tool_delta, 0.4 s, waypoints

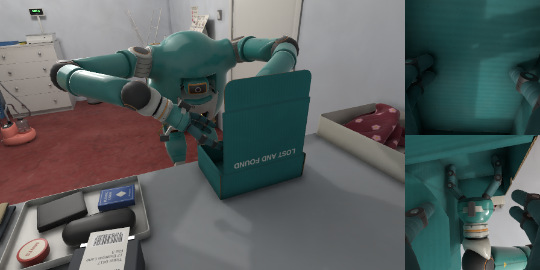R 16 315 609, 80 58 15, -18 -1 98, 96, tips 0 -58 145, 12 56 146, -12 56 147. L 139 439 634, 0 100 0, 35 0 -94, 96, tips 0 57 146, 12 -56 146, -12 -56 146. Base. Camera 1238, -2 46 89, 100 4 0

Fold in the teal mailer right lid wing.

R474469539506500504495t500505501i500500500m500500500 L501500513501500500501t500502500i500501501m500502501 B500500500
